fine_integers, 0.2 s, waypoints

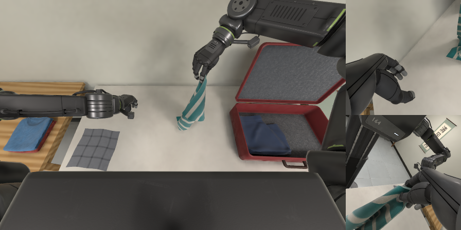R 447 -102 1266, -11 13 -98, -63 76 17, 0, tips 13 39 105, 20 46 107, 2 43 106, -11 38 102, -23 40 92. L 408 180 1112, 0 0 -100, -99 17 0, 34, tips 12 -16 105, 18 -63 105, 3 -63 105, -11 -63 102, -23 -64 92. Base. Head 0 60. Camera 121 1 1573, 50 0 -87, 0 -100 0
44728,-10162,126641,10456,-28861,-2516,0,1348,3902,10478,1977,4631,10652,165,4343,10576,-1053,3825,10239,-2347,3968,9173,40797,17964,111240,-20193,24036,26,3387,1240,-1612,10455,1768,-6267,10540,345,-6253,10498,-1074,-6296,10187,-2278,-6448,9168,0,0,0,16,10484

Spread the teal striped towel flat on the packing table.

44720,-10138,126748,10128,-28970,-2492,0,1646,6894,8920,1581,2738,9805,356,3436,10116,-1007,3768,10164,-2305,4087,9163,40770,17897,111260,-20391,23874,16,3388,1213,-1601,10450,1771,-6261,10542,343,-6236,10494,-1071,-6301,10184,-2271,-6454,9165,-1,6,0,-139,10414
